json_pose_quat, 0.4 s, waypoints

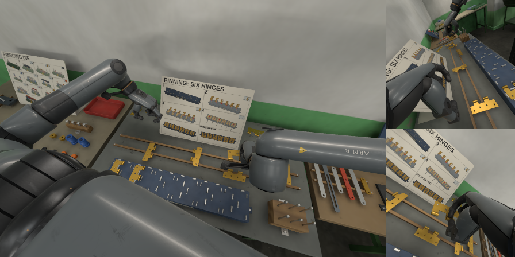R 399 -33 167, 4 1 -100, 99 13 4, 0, tips 17 38 108, 25 55 110, 6 45 64, -13 42 57. L 399 379 178, -21 -6 -98, -36 93 2, 30, tips 17 -15 108, 27 -78 109, 6 -44 75, -13 -40 67. Base. Head 26 54. Camera 116 32 674, 53 26 -81, 44 -90 0
{"right": {"position": [0.399, -0.033, 0.167], "rotation": [0.013, 0.658, 0.753, 0.016], "gripper": 0.000, "thumb": [0.017, 0.038, 0.108], "index": [0.025, 0.055, 0.110], "middle": [0.006, 0.045, 0.064], "ring": [-0.013, 0.042, 0.057]}, "left": {"position": [0.399, 0.379, 0.178], "rotation": [0.109, 0.184, -0.977, 0.009], "gripper": 0.030, "thumb": [0.017, -0.015, 0.108], "index": [0.027, -0.078, 0.109], "middle": [0.006, -0.044, 0.075], "ring": [-0.013, -0.040, 0.067]}, "base": [0.000, 0.000, 0.000], "head": [0.450, 0.940]}

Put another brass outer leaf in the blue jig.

{"right": {"position": [0.370, -0.021, 0.170], "rotation": [0.002, 0.531, 0.847, 0.027], "thumb": [0.021, 0.055, 0.097], "index": [0.024, 0.037, 0.096], "middle": [0.006, 0.045, 0.065]}, "left": {"ring": [-0.013, -0.041, 0.066]}}
